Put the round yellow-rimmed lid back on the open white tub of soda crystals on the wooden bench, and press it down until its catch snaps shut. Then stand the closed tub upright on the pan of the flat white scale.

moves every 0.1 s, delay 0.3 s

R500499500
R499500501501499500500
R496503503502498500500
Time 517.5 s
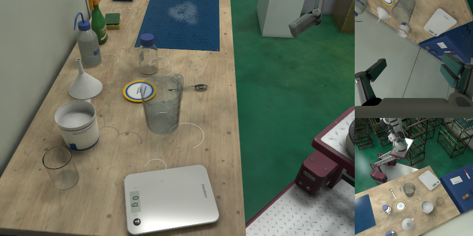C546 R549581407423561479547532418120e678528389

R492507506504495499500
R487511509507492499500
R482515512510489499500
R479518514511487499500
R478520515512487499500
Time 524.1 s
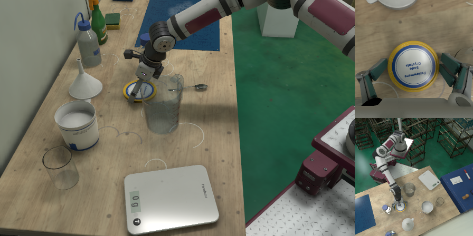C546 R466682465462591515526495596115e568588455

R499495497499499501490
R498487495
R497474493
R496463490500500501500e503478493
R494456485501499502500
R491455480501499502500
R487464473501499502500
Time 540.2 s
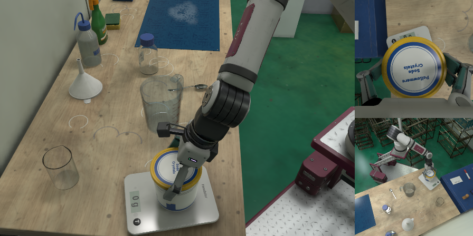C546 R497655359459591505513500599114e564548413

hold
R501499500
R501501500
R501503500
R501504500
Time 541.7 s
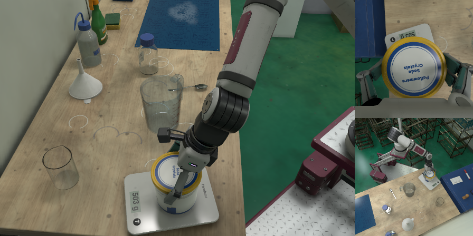C546 R497659358459591505512500599114e562550413

hold
R501498500500500500510
hold
hold
hold
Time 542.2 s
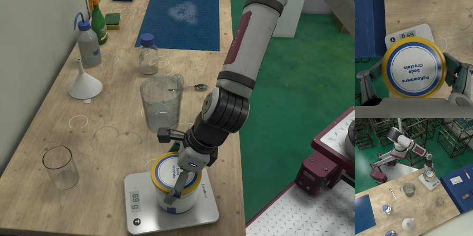C546 R497659359459591505512500599114e562550413

hold
hold
R501498500
R503495500
R505491500
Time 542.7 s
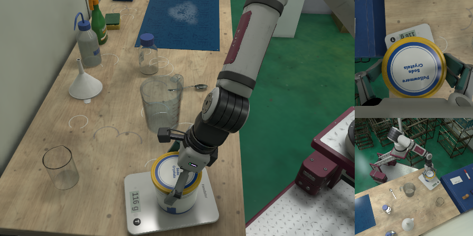C546 R497659358459591505512500599120e562550413

R507483499
R509476499
R509469500
R506463500
R504460500
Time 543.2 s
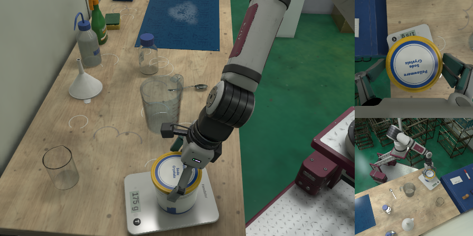C546 R500654358459591505512500599120e564547413

R502461500e522484501
R501470500
R501481500
hold
R501497500
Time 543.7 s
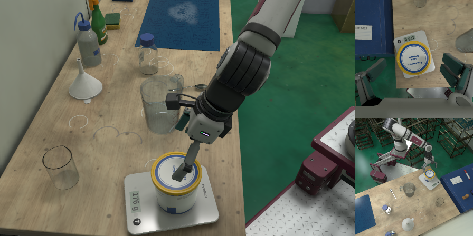C546 R502634358459591505512500599120e576538414

hold
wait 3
R500499501
hold
hold
hold
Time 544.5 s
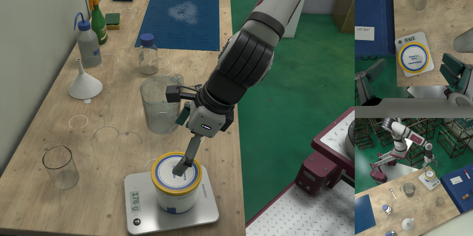C546 R503632358459591505512500599120e579536414

hold
hold
hold
hold
hold
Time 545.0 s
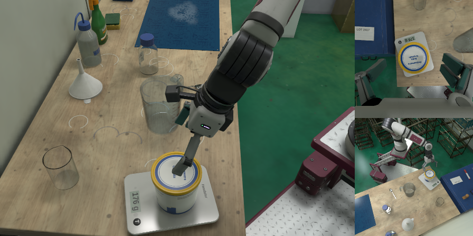C546 R502632358459591505512500599120e579536414

hold
hold
hold
hold
hold
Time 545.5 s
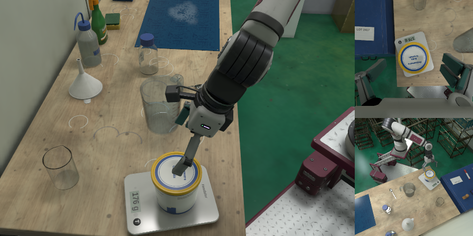C546 R502632358459591505512500599120e579536414

done
